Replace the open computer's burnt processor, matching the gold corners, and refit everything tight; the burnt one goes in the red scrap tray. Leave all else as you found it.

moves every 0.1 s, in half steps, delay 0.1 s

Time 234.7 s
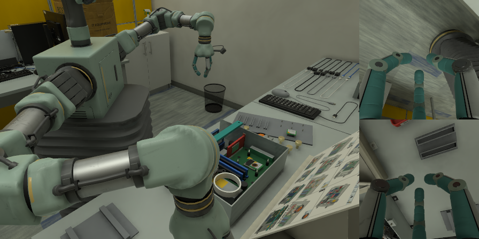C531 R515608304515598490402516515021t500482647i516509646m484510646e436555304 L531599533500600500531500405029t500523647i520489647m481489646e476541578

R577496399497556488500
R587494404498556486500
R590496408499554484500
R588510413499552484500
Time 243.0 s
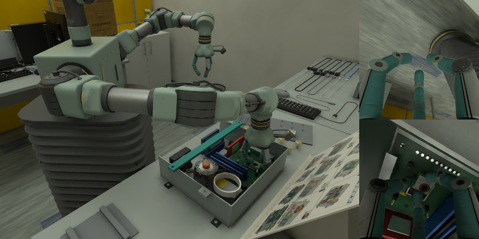C531 R570637409511599498426507433025t500485643i521509645m478510646e510559368 L531600534500600499531500405029t500523647i520489647m481489646e476541578

hold
hold
R496486498
R496474498
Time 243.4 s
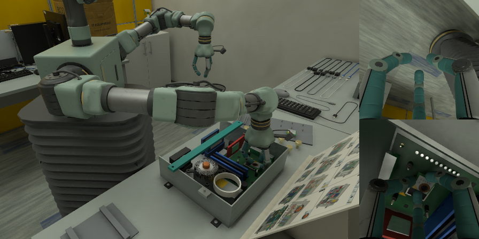C531 R570637409511599498426507433025t500485643i521508645m478509646e510559368 L531600534500600499531500405029t500523647i520489647m481489646e476541578

R496458498
R496446498
R496420498
R494402493
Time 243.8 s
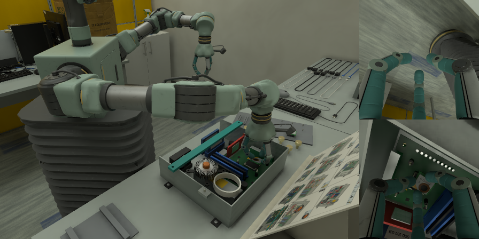C531 R570632409511599498426507433025t500485643i521508645m478509646e510556367 L531600534500600499531500405029t500523647i520489647m481489646e476541578

R479400470501506498500
R459418441501512498500
R440450412501518498500
R428476395501522498500
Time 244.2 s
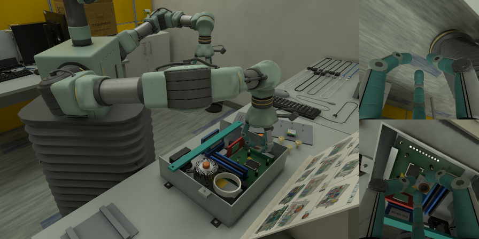C531 R567615403512599498423508436025t500485643i521508645m478509646e507546361 L531600534500600499531499405029t500523647i520489647m481489646e476541578

R424492389500524500500
R423496388500526500500
R423496388498526499500
R423498388499526497500
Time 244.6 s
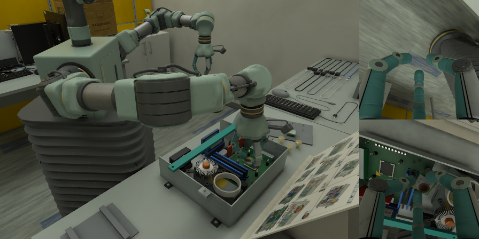C531 R554613384512599496415509448025t500485643i521508645m478509646e496543343 L531600534500600499531500405029t500523647i520489647m481489646e476541578

R423498388499524497500
R423498388501524498500
R423498388501524498500
R423500386499524497500
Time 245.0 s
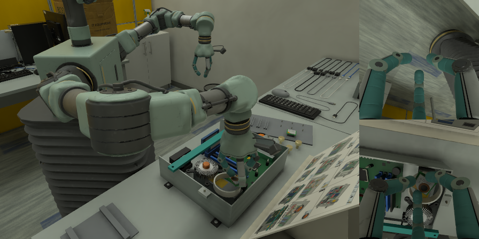C531 R541613365513599495408510461025t500485643i521508645m478509646e480543326 L531600534500600499531500405029t500523647i520489647m481489646e476541578

R424498389499524497500
R424498389499524497500
R424498389501526498500
R424498389499526497500
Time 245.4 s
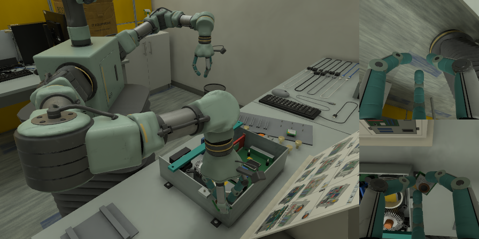C531 R528613345514599492404512475025t500485643i521508645m478509646e462547313 L531600534500600500531500405029t500523647i520489647m481489646e476541578

R428498386500526496500
R433498384500528496500
R449498379500534496500
R469496375501540494500
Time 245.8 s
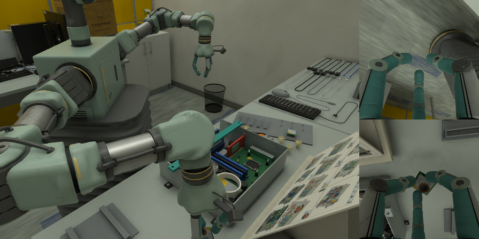C531 R516614325516598491401515491025t500485643i521508645m478509646e443553306 L531599533500600500531500405029t500523647i520489647m481489646e476541578

R496496372501546494500
R520496374500550491500
R546498380501552489500e534484507
R566498389501554489500
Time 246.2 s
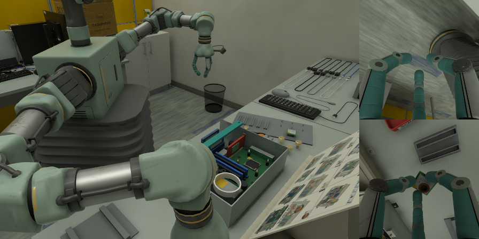C531 R516614303517598487404519518025t500485643i521508645m478509646e435557304 L531599533500600500531500405029t500523647i520489647m481489646e476541578

R579494398502554487500
R587494404502554487500
R589500410501552485500
R589508414501550485500
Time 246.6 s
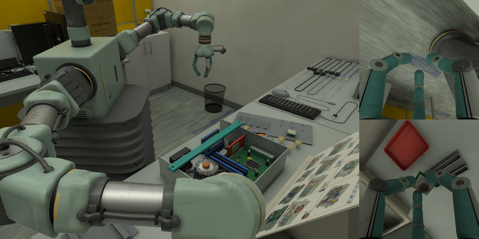C531 R530614284518597483416524549025t500485643i521508645m478509646e447553307 L531600533500600500531500405029t500523647i520489647m481489646e476542578

R572536432502540487500
R551562453500528491500
R527572475500516496500
R511562490
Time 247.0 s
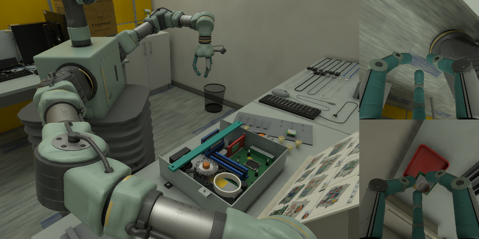C531 R542621272520596480431528566025t500485643i521508645m478509646e464555313 L531600533500600500531500405029t500523647i520489647m481489646e476542578

R503538499
hold
hold
hold
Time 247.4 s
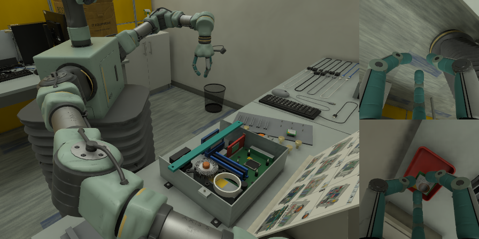C531 R543628271520596479432529567025t500485643i521508645m478509646e468560315 L531599533500600500531500405029t500523647i520489647m481489646e476542578

hold
R496496503
R496498503
R496510503
R498528504
R499546506499500497500
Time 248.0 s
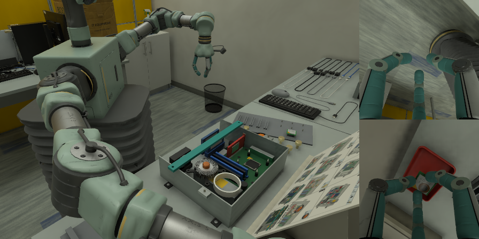C531 R543629272520596479432529567025t500485643i521508645m478509646e468560315 L531599533500600500531500405029t500523647i520489647m481489646e476542578

R499554506
R497548505
R496536503
R498520504
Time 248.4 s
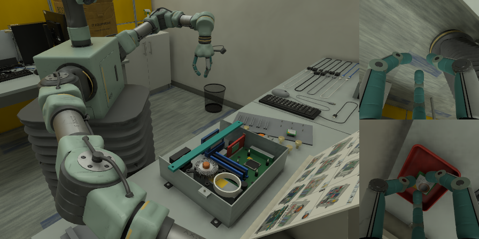C531 R543637272521596479432530567025t500485643i521508645m478509646e468565315 L531600533500600500531500405029t500523647i520489647m481489646e476542578

hold
hold
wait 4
R497496505
R497494507
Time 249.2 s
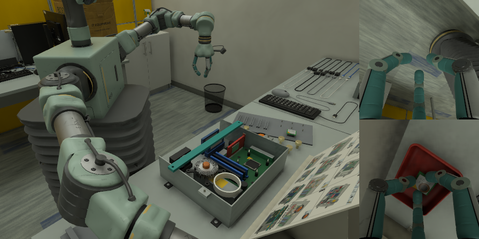C531 R543640272521595479432530567025t500485643i521508645m478509646e469566315 L531599533500600500531500405029t500523647i520489647m481489646e476542578

R497494505
hold
hold
Rt500499501
Rt500496502i494500498m507500498
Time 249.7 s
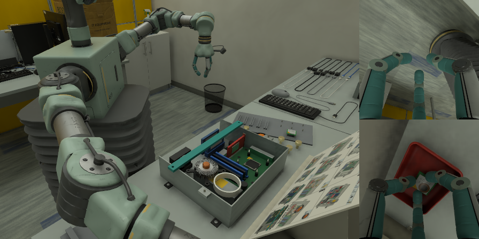C531 R543640273521595479432530567025t500485643i521508645m478509646e469566315 L531600533500600500531500405029t500523647i520489647m481489646e476542578

Rt500490503i500504500m500503500
Rt500486503i504506501m496506501
Ri505506501m495506501
Ri505505501
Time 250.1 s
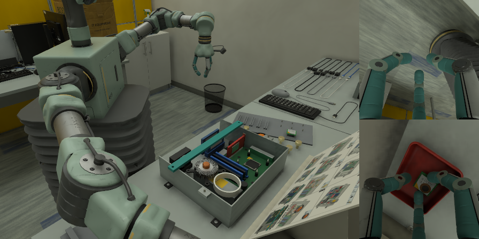C531 R543640273521595479432530567036t500474646i523513646m477513646e469566315 L531600533500600500531500405029t500523647i520489647m481489646e476542578

Ri503502500
Ri501501500
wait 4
R496492503
R496476503
R496456505
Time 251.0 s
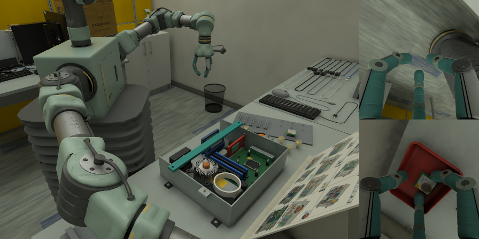C531 R543640273521595479432530567044t500470647i526515646m474515647e468566315 L531600533500600500531500405029t500523647i520489647m481489646e476542578

R492426512
R485406522501502503500
R472400544504502506500
R459410567507500508500
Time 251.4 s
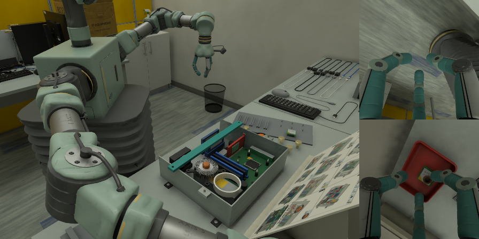C531 R542630274521596479432530567045t500470647i526515646m474515647e465561313 L531600533500600500531500405029t500523647i520489647m481489646e476542578

R450428587509500509500e445456481
R442446599511500510500
R440456604512500512500
R436462607512500512500
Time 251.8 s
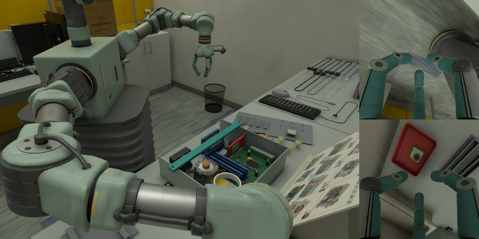C531 R535617287517597483431524569045t500470647i526515646m474515647e455553309 L531599533500600500531500405029t500523647i520489647m481489646e476541578

R438462608512500512500
R438464608512500512500
R438464608514500513500
R438464608514500513500
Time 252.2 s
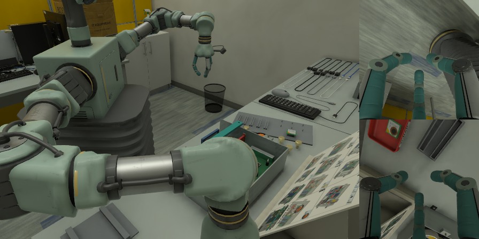C531 R524610306510599490430514570045t500470647i526515646m474515647e447551307 L531600533500600500531500405029t500523647i520489647m481489646e476541578

R440466602512500512500
R445468593510500511500
R456474574509500509500
R467480555507500508500
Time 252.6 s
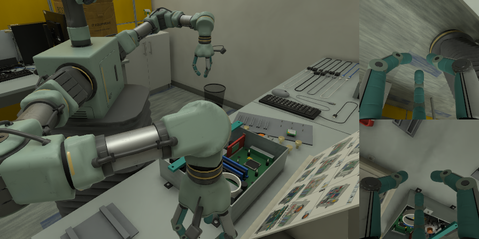C531 R515606322504600496430506571045t500470647i526515646m474515647e444550306 L531600533500600500531500405029t500523647i520489647m481489646e476541578

R480488533
hold
hold
hold
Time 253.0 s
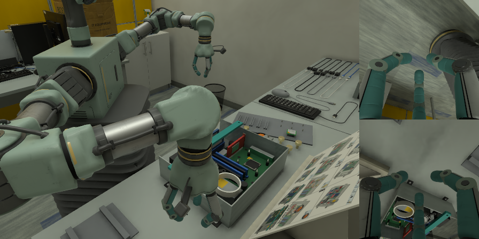C531 R510603331500600499429501571045t500470647i526515646m474515647e444550306 L531600534500600500531500405029t500523647i520489647m481489646e476541578

hold
hold
R498498499
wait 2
B500501497
B502506489
B504512477
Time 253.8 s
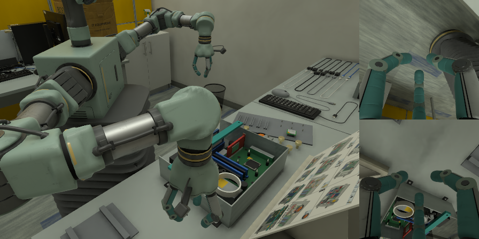C531 R510603331500600500430500571045t500470647i526515646m474515647e444550306 L531600533500600500531500405029t500523647i520489647m481489646e476542578

R500496504 B506518465
B508523455
R500496504 B510528445
B512532436
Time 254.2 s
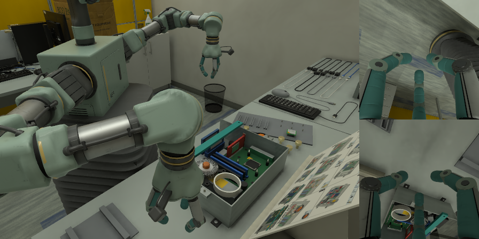C531 R501603329500600500437500577045t500470647i526515646m474515647e433550311 L542599528500600500521500402029t500523647i520489647m481489646e491542578

B514535430
B515537425
B515539423
B515539422
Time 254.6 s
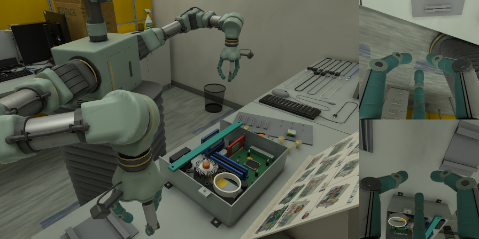C531 R481603328500600500454500589045t500470647i526515646m474515647e411550325 L562599515500600500501500400029t500523647i520489647m481489646e523541574

B515539423
B514537425
B513534431
B512531438
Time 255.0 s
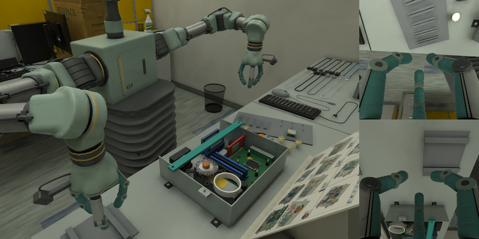C531 R460603333500600499476500597045t500470647i526515646m474515647e391550345 L582600496499600500478500402029t500523647i520489647m481489646e557541562

B510527446
B507522456
B505517467
B504511479
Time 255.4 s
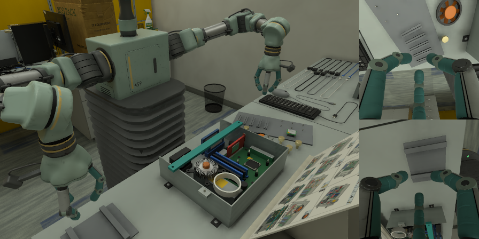C531 R447603338500600499491500600045t500470647i526515646m474515647e379550362 L592600481499600500463500407029t500523647i520489647m481489646e579541548

B502505491
hold
hold
hold
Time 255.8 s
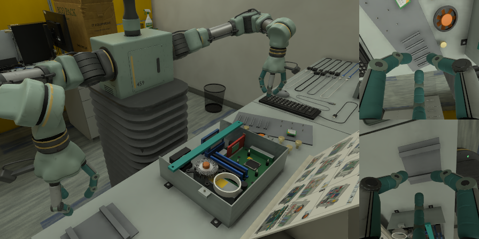C531 R442603340500600499496501600045t500470647i526515646m474515647e377550367 L595600475499600500458500409029t500523647i520489647m481489646e584541545

hold
hold
L517506492498478499500t500503500i502498500m497498500
L536514480499452497500t500507500i506496500m493496500
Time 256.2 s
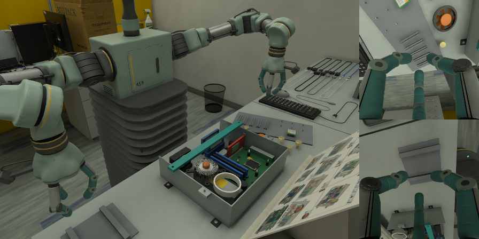C531 R442603340500600500496500600045t500470647i526515646m474515647e377550366 L595599475500600500459500409029t500523647i520489647m481489646e584541545

L563526461497416496500i506496500
L582534448495390496500
L595542439494372495500
L602544435492364494500
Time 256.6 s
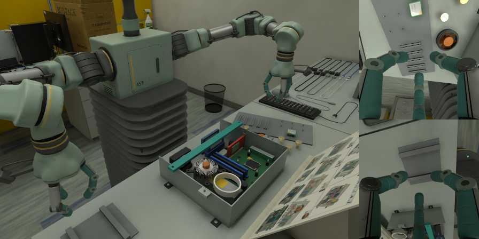C531 R442603340500600500496500600045t500470647i526515646m474515647e377550366 L604603469501600499499499400043t500529647i525485647m475485646e586544539

L603548436491362496500
L599552441489366495500
L577570455491396496500
L549586470493432497500
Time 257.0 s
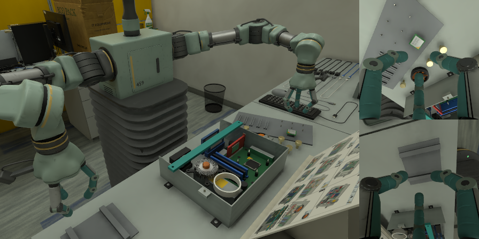C531 R442603340500600500496500600045t500470647i526515646m474515647e377550366 L622612458505600497572494430044t500530647i526485647m474485647e589550524

L524584487495466497500
L508564497
L502536501
hold
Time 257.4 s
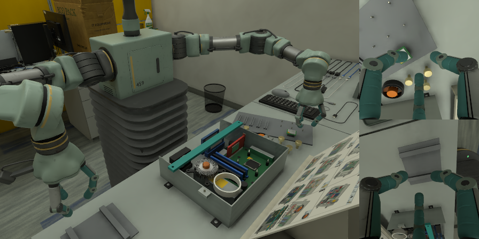C531 R442603340500600500496500600045t500470647i526515646m474515647e377550366 L628626454507600496589492456044t500530647i526485647m474485647e589559518

L499502502500500500500
hold
hold
L488498512
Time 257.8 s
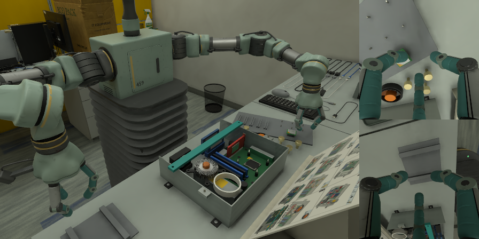C531 R442603340500600500496500600045t500470647i526515646m474515647e377550366 L628628454508600496589491456044t500530647i526485647m474485647e589560518

L478498523500498500500
L472498531501496498500
L474496527
L482498520500498500500
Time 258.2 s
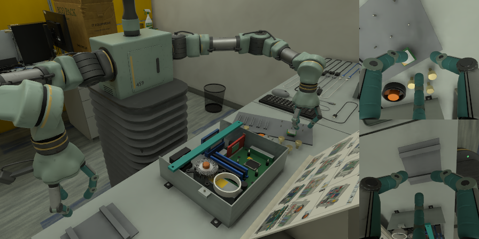C531 R442603340500600500496500600045t500470647i526515646m474515647e377550366 L626628456508600496590491457044t500530647i526485647m474485647e589560522

hold
hold
L497498501
hold
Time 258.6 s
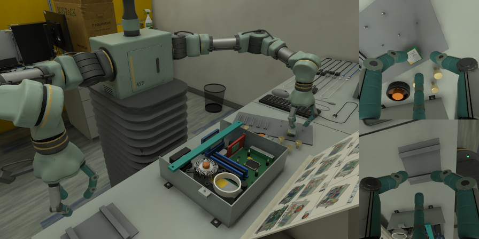C531 R442603340500600500496500600045t500470647i526515646m474515647e377550366 L624628459508600496590491458044t500530647i526485647m474485647e589560525

L499500502
L499512502
L499528502
L497536501
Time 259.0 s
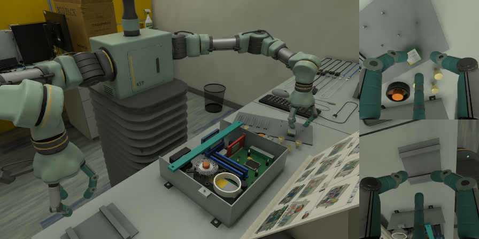C531 R442603340500600500496500600045t500470647i526515646m474515647e377550366 L624629459508600496590491458044t500530647i526485647m474485647e589560525

L499538502
L499532502
L499526502
hold
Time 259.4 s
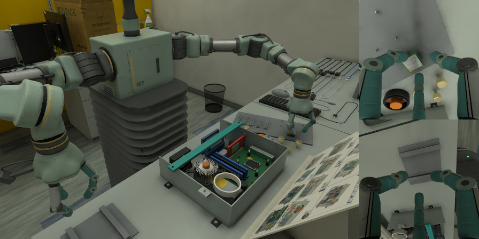C531 R442603340500600500496500600045t500470647i526515646m474515647e377550366 L624636459508600496590491458044t500530647i526485647m474485647e589564524

L497506501
hold
hold
L499498502
Lt500495500i496502500m503502500
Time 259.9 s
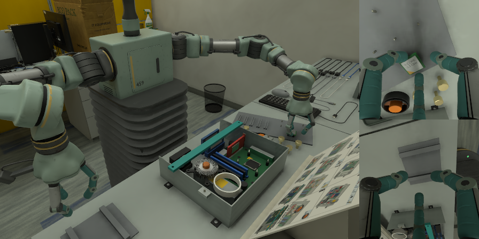C531 R442603340500600500496500600045t500470647i526515646m474515647e377550366 L623638458508600496590491458044t500530647i526485647m474485647e589565524

Lt500489500i490506500m510506500
Lt500496499i495503499m504503499
Lt500497500i498501500m502501500
Lt500498499i497501499m503501499
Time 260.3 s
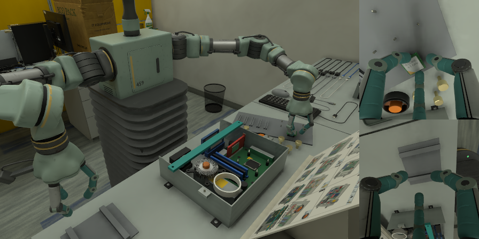C531 R442603340500600500496500600045t500470647i526515646m474515647e377550366 L623638458508600496590491458032t500523647i521488647m478488647e589565524

Lt500494499i493504498m508503498
Lt500491497i488506496m512506496
Lt500492497i487507495m513506495
hold
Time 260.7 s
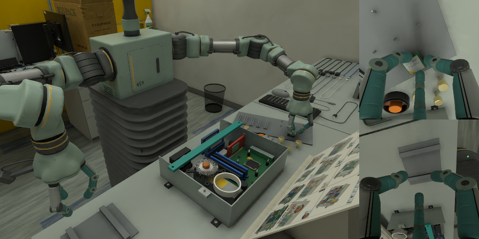C531 R442603340500600500496500600045t500470647i526515646m474515647e377550366 L623638458508600496590491458026t500516645i521491647m478491647e589565524

hold
Li487502495
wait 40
L496498503
hold
L496498505
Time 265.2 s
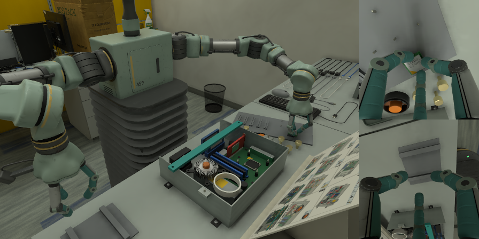C531 R442603340500600500496500600045t500470647i526515646m474515647e377550366 L623638458508600496590491458022t500513643i521493646m478492646e589565524

L496498505
L496498505
L494498504
hold
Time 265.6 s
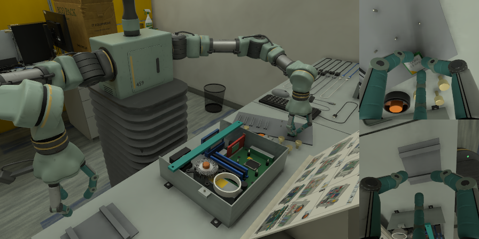C531 R442603340500600500496500600045t500470647i526515646m474515647e377550366 L623638459508600496590491458022t500513643i521493646m478493646e589565524

hold
L496498503
hold
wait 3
L499486502
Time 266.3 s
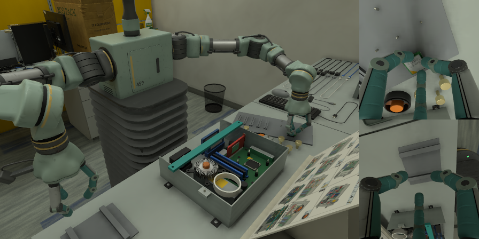C531 R442603340500600500496500600045t500470647i526515646m474515647e377550366 L622638459508600496590491458022t500513643i521493646m478493646e589565525

L499476502
L499462502
L499452502
L499430502
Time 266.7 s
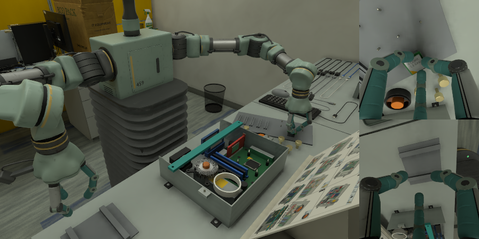C531 R442603340500600500496500600045t500470647i526515646m474515647e377550366 L622635459508600496590491458022t500513643i521493646m478493646e589564525

L496410500500502500500
L482400487502516501500
L463406471502534501500
L438434449504558502500
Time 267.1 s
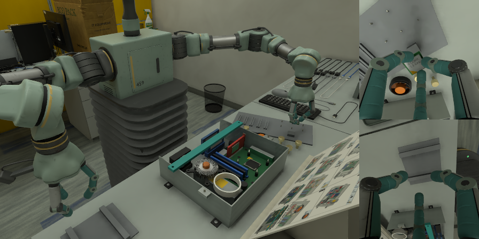C531 R442603340500600500496500600045t500470647i526515646m474515647e377550366 L622621458508600496589491456022t500513643i521493646m478493646e589557526

L419464433504576502500
L408488423505586504500
L404496421503590504500
L404498421503592504500
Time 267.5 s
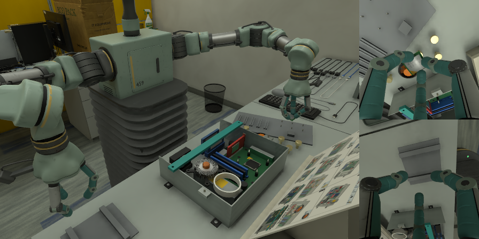C531 R442603340500600500496500600045t500470647i526515646m474515647e377550366 L609613448505600496565494424022t500513643i521493646m478493646e589551519

L403498421501592503500
L403498421499592502500
L403498421498590504500
L404498421496590503500
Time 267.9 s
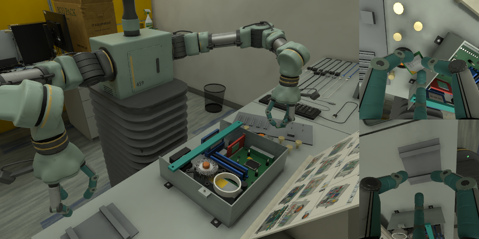C531 R442603340500600500496500600045t500470647i526515646m474515647e377550366 L595613435501600496522496403022t500513643i521493646m478493646e587549507

L404498421496590503500
L405498420495592502500
L408504423495588502500
L422528436495574502500
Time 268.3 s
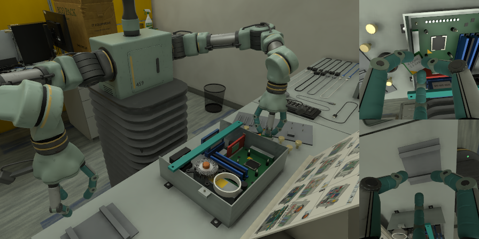C531 R442603340500600500496500600045t500470647i526515646m474515647e377550366 L576613419497600495462494408022t500513643i521493646m478493646e583548493

L442552455495556502500
L467560476497534501500
L486552491
L496530498
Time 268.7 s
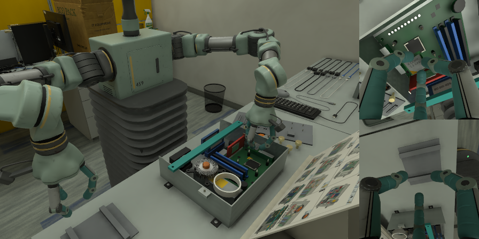C531 R442603340500600500496500600045t500470647i526515646m474515647e377550366 L565619410494600494432492427022t500513643i521493646m478493646e580552482

L498514504
hold
hold
hold
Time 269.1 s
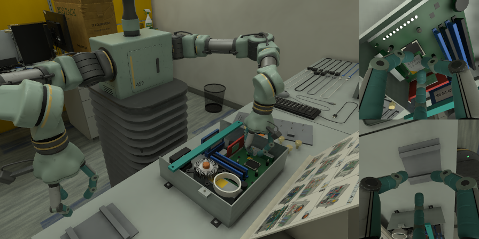C531 R442603340500600500496500600045t500470647i526515646m474515647e377550366 L564625409494600494429491430022t500513643i521493646m478493646e580555482

L503516504496496503500
L505534504493494506500
L506550505490494506500
L506550505490494506500
